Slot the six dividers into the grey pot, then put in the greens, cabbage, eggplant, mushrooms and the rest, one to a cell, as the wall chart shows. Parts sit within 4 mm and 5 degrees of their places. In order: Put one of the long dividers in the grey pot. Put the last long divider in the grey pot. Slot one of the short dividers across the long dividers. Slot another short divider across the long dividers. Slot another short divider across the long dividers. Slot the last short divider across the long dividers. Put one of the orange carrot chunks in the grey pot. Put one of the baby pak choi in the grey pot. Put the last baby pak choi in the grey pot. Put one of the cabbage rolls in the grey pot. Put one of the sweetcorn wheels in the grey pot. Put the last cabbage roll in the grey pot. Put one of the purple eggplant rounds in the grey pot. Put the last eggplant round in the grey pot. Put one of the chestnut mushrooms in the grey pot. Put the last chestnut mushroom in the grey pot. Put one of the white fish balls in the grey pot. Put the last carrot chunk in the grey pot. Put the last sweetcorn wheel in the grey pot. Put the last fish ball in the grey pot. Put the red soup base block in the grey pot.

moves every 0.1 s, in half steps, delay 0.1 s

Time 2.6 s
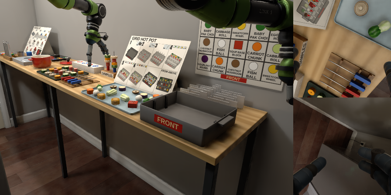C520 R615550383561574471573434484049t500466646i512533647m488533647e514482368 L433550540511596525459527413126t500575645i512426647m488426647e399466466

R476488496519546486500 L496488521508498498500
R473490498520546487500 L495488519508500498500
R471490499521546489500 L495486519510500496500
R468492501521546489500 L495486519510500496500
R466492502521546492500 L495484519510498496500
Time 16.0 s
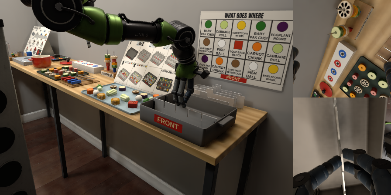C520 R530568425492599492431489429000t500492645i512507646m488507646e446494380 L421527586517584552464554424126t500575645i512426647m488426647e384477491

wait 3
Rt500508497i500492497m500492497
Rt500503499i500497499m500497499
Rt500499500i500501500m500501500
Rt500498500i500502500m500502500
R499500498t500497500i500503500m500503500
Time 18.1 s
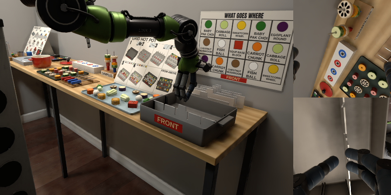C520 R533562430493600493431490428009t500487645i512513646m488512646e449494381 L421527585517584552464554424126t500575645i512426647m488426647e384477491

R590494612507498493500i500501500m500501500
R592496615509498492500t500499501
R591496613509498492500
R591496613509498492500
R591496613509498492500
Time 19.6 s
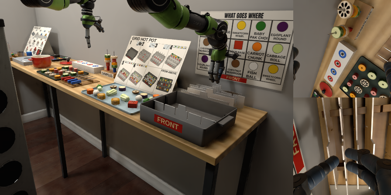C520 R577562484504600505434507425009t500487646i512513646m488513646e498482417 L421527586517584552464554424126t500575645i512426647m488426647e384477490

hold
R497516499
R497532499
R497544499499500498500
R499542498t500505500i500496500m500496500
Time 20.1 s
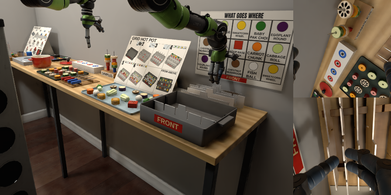C520 R577564484504600505434507425009t500487646i512513646m488513646e499481417 L421527586517584552464554424126t500575645i512426647m488426647e384477490

R499530498
R498518497t500505500i500495500m500495500
R496508498t500505500i500495500m500495500
Rt500501500i500499500m500501500
Rt500506497i500497498m500498498
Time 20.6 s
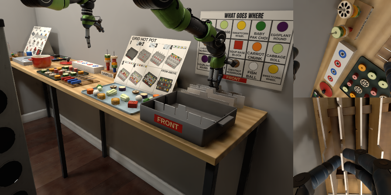C520 R577570484505600505434507425000t500491646i512509647m488508647e501479419 L421527586517584552464554424126t500575645i512426647m488426647e384477490

Rt500510494i500494497m500494497
Rt500513493i500491496m500491496
hold
R498488497
R495466496i500491496
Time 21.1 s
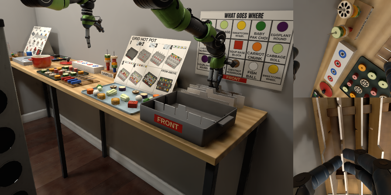C520 R577570484505600505434507425000t500493645i512508646m488508646e501479419 L421527586517584552464554424126t500575645i512426647m488426647e384477490

R495434496
R494402494
R484390482
R469396461498502501500
R449420433496502505500
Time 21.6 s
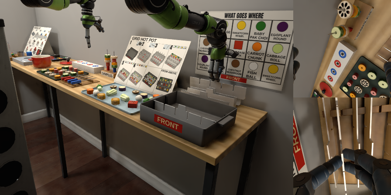C520 R577558483505600505434507425000t500493645i512508646m488508646e496483415 L421527586517584552464554424126t500575645i512426647m488426647e384477490

R430452409493502507500
R420478392491502508500
R413494385491502508500
R412500383492504510500
R412502383492504510500
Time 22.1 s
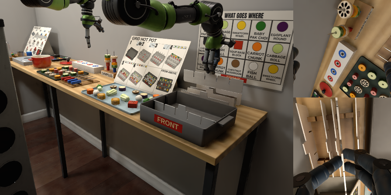C520 R564548467502600501433502426000t500493645i512508646m488508646e481491402 L421527585517584552464554424126t500575645i512426647m488426647e384477490

R412502383490504511500
R412504383489502509500
R426508398495502510500
R446518423501500513500
R469520453506500513500
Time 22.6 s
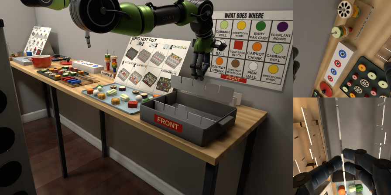C520 R547549444496600496431494428000t500493645i512508646m488508646e463495389 L421527586517584552464554424126t500575645i512426647m488426647e384477490

R485516476
hold
hold
Rt500510495
hold
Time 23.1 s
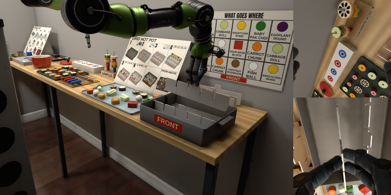C520 R543552439490600498432492428000t500493645i512508646m488508646e460495387 L421527586517584552464554424126t500575645i512426647m488426647e384477491

R499498498
R501498497502502499500
R503500498503504498500
R505508497504504500500
R502516496506502501500
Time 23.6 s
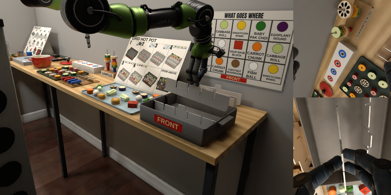C520 R543552438490600499431493428000t500493645i512508646m488508646e459495387 L421527585517584552464554424126t500575645i512426647m488426647e384477490

R503518493
R505516492502500499500
R503514493498500497500
R501514497497500495500
R497518499495500496500
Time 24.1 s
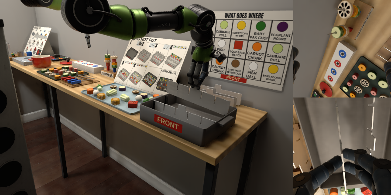C520 R544555438491600501430494429000t500493645i512508646m488508646e460495387 L421527586517584552464554424126t500575645i512426647m488426647e384477491

R496522500497500495500
R495528503494500494500
R493534504493500493500
R493538504
R496540500497500495500
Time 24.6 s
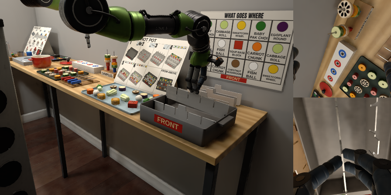C520 R544560439494600497430494429000t500493645i512508646m488508646e459495386 L421527586517584552464554424126t500575645i512426647m488426647e384477491

R497540499
R499538498
R499532498
R499526498
hold
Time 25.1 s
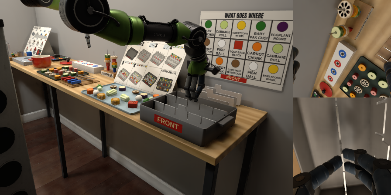C520 R543568439496600496430494429000t500493645i512508646m488508646e459495387 L421527586517584552464554424126t500575645i512426647m488426647e384477490

hold
hold
Rt500510496i500490495m500491496
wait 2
R499500498t500505498i500495498m500495498
Rt500500499i500500501m500500501
Rt500499500i500502500m500502500
Rt500497500i500503500m500503500
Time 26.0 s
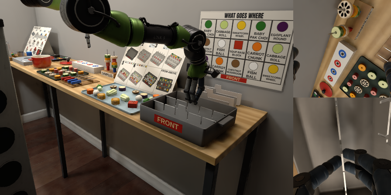C520 R543570439496600496430494429000t500492645i512509647m488509646e460495387 L421527586517584552464554424126t500575645i512426647m488426647e384477490

Rt500497500i500504500m500504500
Rt500496500i500504500m500504500
Rt500496500m500502500
Rt500496500m500501500
Rm500501500
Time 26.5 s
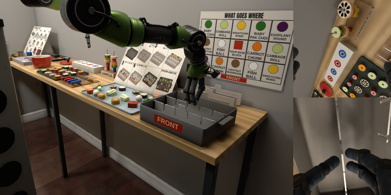C520 R543571439496600496430494429009t500487645i512513646m488513646e460495387 L421527586517584552464554424126t500575645i512426647m488426647e384477491

hold
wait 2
R501468502i500501500
R506440510t500502500i500499500m500499500
R526432543500498500500t500502499i500498499m500498499
R546448575498496501500t500501500i500498500m500499500
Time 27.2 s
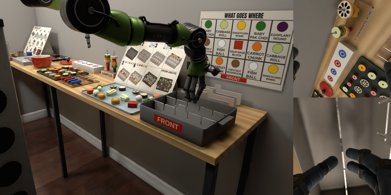C520 R544567439496600496430494429012t500485645i512514646m488514646e459495387 L421527586517584552464554424126t500575645i512426647m488426647e384477491

R567470605498494501500t500503499i500497499m500497499
R573486615498494501500t500507497i500494498m500494498
R565498601500494500500t500500501i500500501m500500501
R548506578500496500500t500501500i500499500m500499500
R527506547t500496502i500503501m500503501
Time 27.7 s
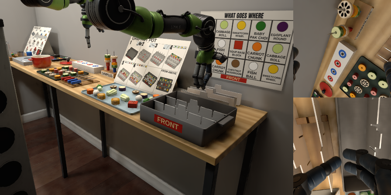C520 R555561457496600495432493427002t500490643i512509645m488510645e475493398 L421527586517584552464554424126t500575645i512426647m488426647e384477491

Ri500502501m500502501
hold
hold
hold
hold
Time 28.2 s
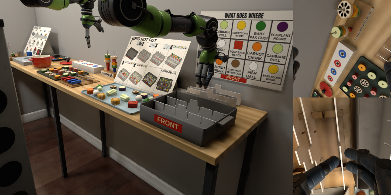C520 R558562463496600495433493426009t500487645i512512647m488513647e480491402 L421527585517584552464554424126t500575645i512426647m488426647e384477490

hold
R499516498
R499532498
R499544498
R500544500t500503501i500495500m500495500
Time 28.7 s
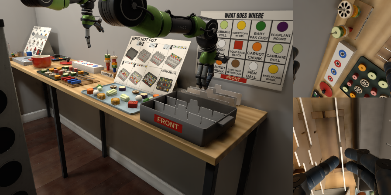C520 R559564463496600495433493426009t500487645i512512647m488513647e481491402 L421527586517584552464554424126t500575645i512426647m488426647e384477490

R499534498t500504501
R499520498t500505500i500494500m500494500
R499508498502498499500t500506500i500494500m500494500
R499502498t500504498i500497498m500497498
Rt500508496i500494497m500494497
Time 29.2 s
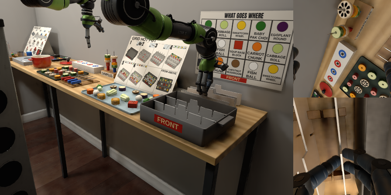C520 R559570464496600495433493426000t500490646i512508647m488508647e482491403 L421527586517584552464554424126t500575645i512426647m488426647e384477490

R498502497500500500500t500512493i500490495m500491495
R499500498t500512494
Ri500489495m500490495
R499486498m500490496
R499464498
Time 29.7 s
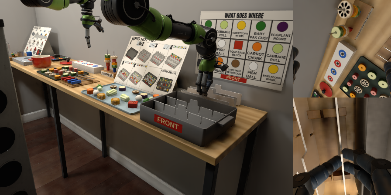C520 R559570463496600495434494425000t500492645i512507647m488507646e482491403 L421527586517584552464554424126t500575645i512426647m488426647e384477490

R499432498
R499400498
R496388490500494500500
R493396481498482501500
R492424467498470501500
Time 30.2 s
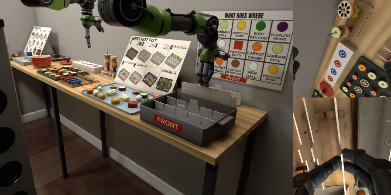C520 R559558463496600495434494425000t500492645i512507646m488507647e480492401 L421527586517584552464554424126t500575645i512426647m488426647e384477490

R490456457496460500500
R490480450496452500500
R489494448496450500500
R488498446496448500500
R487500449498448501500
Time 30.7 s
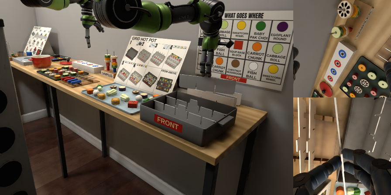C520 R557548455498600492455492411000t500492645i512507646m488507647e477493398 L421527586517584552464554424126t500575645i512426647m488426647e384477490

R489498448497448499500
R489498448496448500500
R488498446496448500500
R488500446496448500500
R488500446497450502500
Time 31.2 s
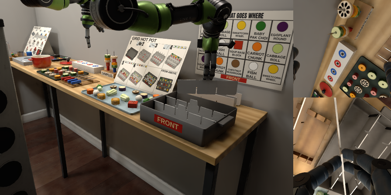C520 R555548445501599489489490401000t500492645i512507646m488507647e475493395 L421527586517584552464554424126t500575645i512426647m488426647e384477490

R489500448497450502500
R489498448496450500500
R486500447496448500500
R486500447497448499500
R486500447496448500500
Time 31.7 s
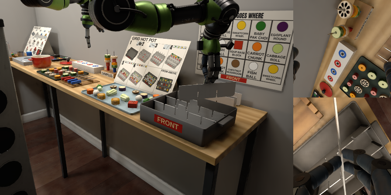C520 R554549435505599488524487404000t500492645i512507646m488507647e474494393 L421527586517584552464554424126t500575645i512426647m488426647e384477490

R488500446496450500500
R488498446496448500500
R488500446497450502500
R487500449495450503500
R493508458493458504500
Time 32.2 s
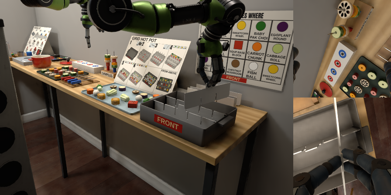C520 R551549425510599488556485418000t500492645i512507646m488507647e473494391 L421527586517584552464554424126t500575645i512426647m488426647e384477490

R495516473489470509500
R501518486487484510500
R500514496
R499506498
hold
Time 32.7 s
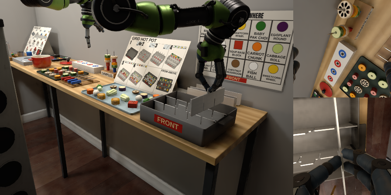C520 R551552419507598484572484432000t500492645i512507646m488507647e476493392 L421527586517584552464554424126t500575645i512426647m488426647e384477491

hold
Rt500510496m500489495
hold
R497500502498502501500
R496504505497502502500
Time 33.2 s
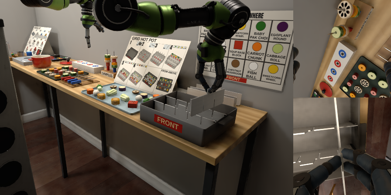C520 R551552419507598484572484432000t500492645i512507646m488507646e477493392 L421527585517584552464554424126t500575645i512426647m488426647e384477490

R498512504495502503500
R499518503
R501518502
R504514502501500502500
R503512501504500500500
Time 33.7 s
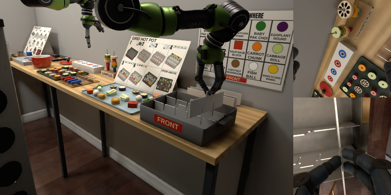C520 R551555420505598481571483432000t500492645i512507646m488507646e478493392 L421527586517584552464554424126t500575645i512426647m488426647e384477490

R501514497509500499500
R499518494511500498500
R499522491511500498500
R498526489512500500500
R494532487513498499500
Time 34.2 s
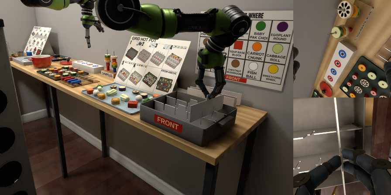C520 R551558420505599486571486431000t500492645i512507646m488507646e478493392 L421527585517584552464554424126t500575645i512426647m488426647e384477490

R495536489512498497500
R495540491
R497540495
R498538497
R497532499
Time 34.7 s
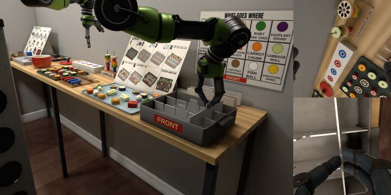C520 R551566418506600492572490431000t500492645i512507646m488507646e477493391 L421527585517584552464554424126t500575645i512426647m488426647e384477490

R497524499
R497514499
hold
hold
hold
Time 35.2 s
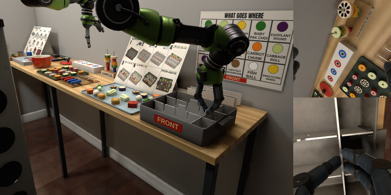C520 R551570418507600493572490431000t500492645i512507646m488507646e478493391 L421527585517584552464554424126t500575645i512426647m488426647e384477490

hold
Rt500508496i500492496m500492496
Rt500503499i500497499m500497499
Rt500499500i500501500m500501500
Rt500498500i500502500m500502500
Rt500497500i500503500m500503500
Rt500496500i500504500m500504500
Rt500495500i500505500m500506500
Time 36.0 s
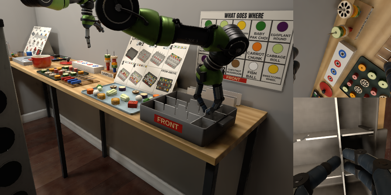C520 R551571418507600493572490431003t500489645i512509647m488509647e478493391 L421527586517584552464554424126t500575645i512426647m488426647e384477491

hold
Rm500503500
hold
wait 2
R500468500500502500500
R500438504500506500500
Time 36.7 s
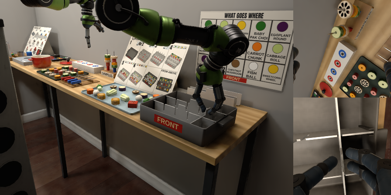C520 R551571418506600493572490431013t500485645i512514647m488514647e478493391 L421527585517584552464554424126t500575645i512426647m488426647e384477490

R506430522502520499500t500503499i500497499m500497499
R511446540503534501500t500502500i500498500m500498500
R516470556503546501500t500504499i500497499m500497499
R518486564503550501500t500508497i500494498m500494498
R519494566502552499500t500501500i500499500m500499500
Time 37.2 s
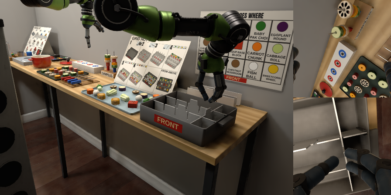C520 R552561423505600492561491421009t500487645i512512646m488512646e477493391 L421527585517584552464554424126t500575645i512426647m488426647e384477490

R519498566502552499500t500497501i500502501m500501501
R519498566502554499500
R519496566502554499500m500502501
R519496566502554499500
R519498566503552498500
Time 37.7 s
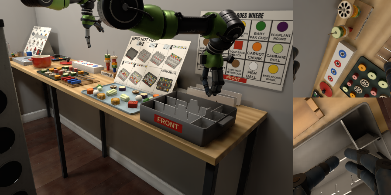C520 R557561436502600491529491405008t500487645i512512646m488512646e480492394 L421527586517584552464554424126t500575645i512426647m488426647e384477490

R519498566503552498500
R519498566503552498500
R519498566502552499500
R519498566502552499500
R519498566502552499500
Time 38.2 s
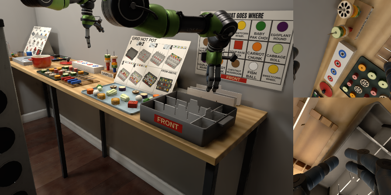C520 R560561450499600492493492401009t500486645i512512646m488512647e483491398 L421527586517584552464554424126t500575645i512426647m488426647e384477490

R518498567503552498500
R519498566503554498500
R519496566503554498500
R519498566502552499500
R518498564502550499500
